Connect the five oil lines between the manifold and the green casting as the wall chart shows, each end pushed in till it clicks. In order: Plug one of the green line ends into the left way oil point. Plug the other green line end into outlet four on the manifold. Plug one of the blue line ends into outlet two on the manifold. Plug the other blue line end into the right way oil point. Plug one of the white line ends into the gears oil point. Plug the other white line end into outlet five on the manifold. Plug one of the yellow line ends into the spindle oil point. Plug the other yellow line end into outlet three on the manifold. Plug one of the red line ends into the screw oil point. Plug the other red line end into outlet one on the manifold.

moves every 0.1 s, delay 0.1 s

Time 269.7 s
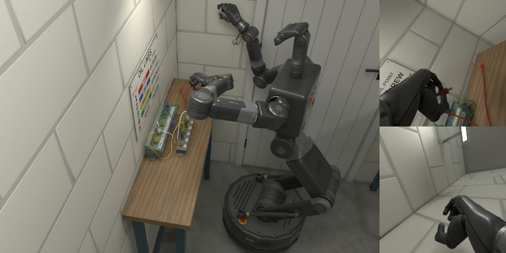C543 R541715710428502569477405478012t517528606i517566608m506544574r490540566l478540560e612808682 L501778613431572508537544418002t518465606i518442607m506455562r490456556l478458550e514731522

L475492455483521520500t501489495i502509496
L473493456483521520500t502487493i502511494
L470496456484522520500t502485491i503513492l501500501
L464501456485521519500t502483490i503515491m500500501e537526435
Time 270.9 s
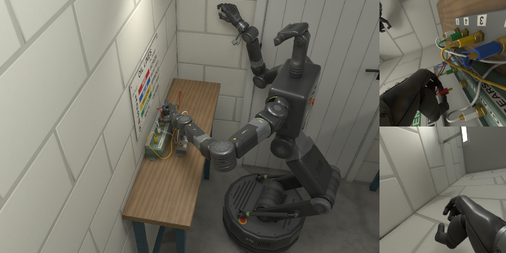C543 R541715709428502569477405478012t517528606i517566608m506544574r490540566l478540560e612808682 L465794579412537531469505405002t518465606i520442608m506455562r490456555l478458550e535752476

Li501508496l501500501
L501499501
hold
hold
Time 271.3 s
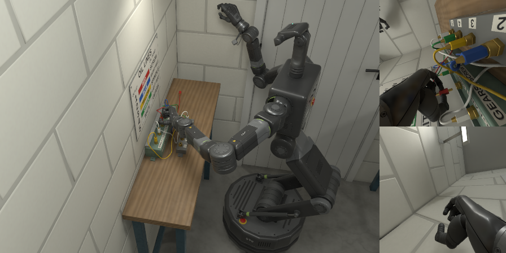C543 R541715709428502569477405478012t517528606i517566608m506544574r490540566l478540560e612808682 L465794579412537531469506405002t518465606i520442607m506455562r490456555l478458550e535753476

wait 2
L502499501
L502499502
L502499502
L502499502
hold
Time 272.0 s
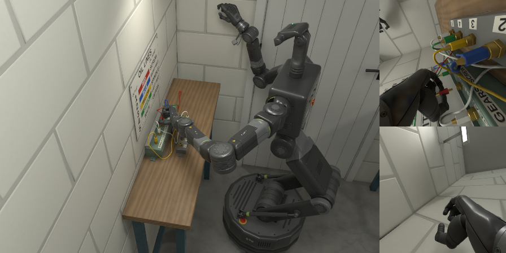C543 R541715709428502569477405478012t517528606i517566608m506544574r490540566l478540560e612808682 L466794579412537531469506405002t518465606i520442607m506455562r490456555l478458550e535753476

hold
L501503501499500500500
L502507501498501499500
L502509501
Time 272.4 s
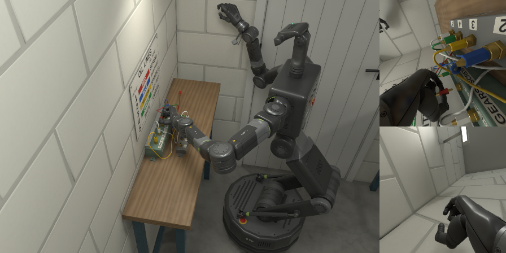C543 R541715709428502569477405478012t517528606i517566608m506544574r490540566l478540560e612808682 L466795580413538531469505405002t518465606i520442607m506455562r490456555l478458550e534753477

L501506500500500499500
L501504500
Lt503491495m500500501r500500501
Lt504488494i501510495
